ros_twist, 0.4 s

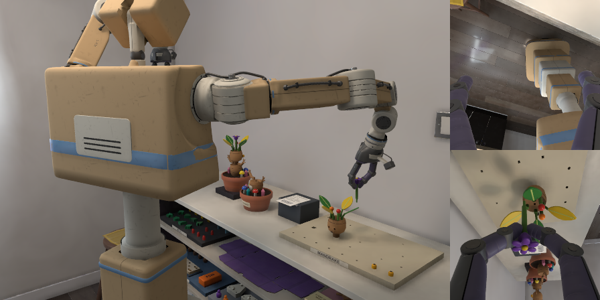R 465 -486 214, 21 30 -93, -82 57 0, 3, tips 0 -11 146, 0 9 146. L 403 244 505, 0 0 -100, 0 -100 0, 126, tips 0 75 146, 0 -74 147. Base. Camera -736 -706 565, 84 50 -20, 51 -86 -1

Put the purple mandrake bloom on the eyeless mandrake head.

right_twist: {linear: {x: 0.026, y: 0.123, z: -0.099}, angular: {x: 0.06, y: -0.04, z: 0.47}}
right_gripper: {position: 0.000}
right_thumb: {thumb_x: 0.000, thumb_y: 0.000, thumb_z: 0.000}
right_index: {index_x: 0.000, index_y: 0.000, index_z: 0.000}
left_twist: {linear: {x: 0.000, y: 0.001, z: 0.000}, angular: {x: 0.00, y: 0.00, z: 0.00}}
left_gripper: {position: 0.126}
left_thumb: {thumb_x: 0.000, thumb_y: 0.000, thumb_z: 0.000}
left_index: {index_x: 0.000, index_y: 0.000, index_z: 0.000}
cmd_vel: {linear: {x: 0.000, y: 0.000}, angular: {z: 0.000}}
